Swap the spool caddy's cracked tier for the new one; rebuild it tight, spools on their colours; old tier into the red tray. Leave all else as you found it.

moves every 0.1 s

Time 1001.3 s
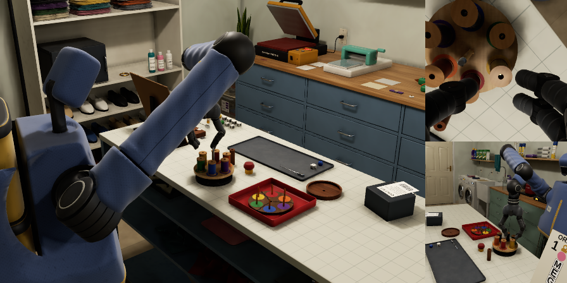C523 R496689709495600501401495513041t500468676i515531678m485531678e517578601

R523498520500473500500t500502500
R528503524500467500500t500503500
R530504525500464500500i500498500m500498500
R530504526500463500500t500503500i500498500m500497500e472497529
R527503524501465499500t500500501m500499500e474500528
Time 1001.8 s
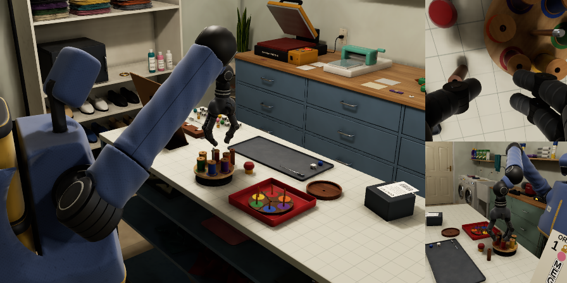C523 R512691722495600497413494452033t500472676i515528677m485527678e505576613

R517501515501478499500t500504499i500497499m500497499e491507517
Rt500499500i500500501m500501500e509514506
Re517517501
Ri500501501e517519501
Rt500500501i500499500e516519502
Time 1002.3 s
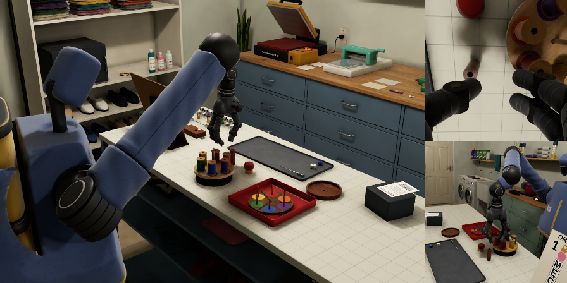C523 R515691725496600497419495441034t500471676i515528678m485528678e507581617

R506500506500491500500t500502500i500498499m500499500e504515510
R517502515500478500500t500506499i500495499m500496500
R519506517500476500500t500500499i500499500m500499500
R513508513500483499500t500498500i500501500
R506507505500491499500
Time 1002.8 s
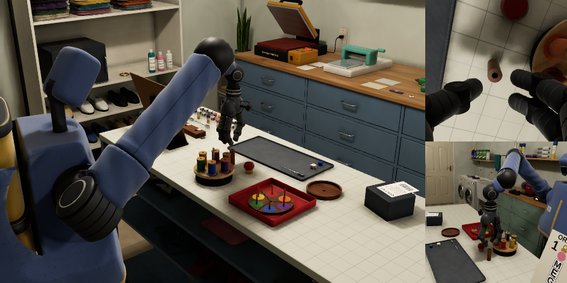C523 R522694731497600495441494420031t500472676i515526678m485526678e504586624

R502503501
hold
hold
hold
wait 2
R499499498
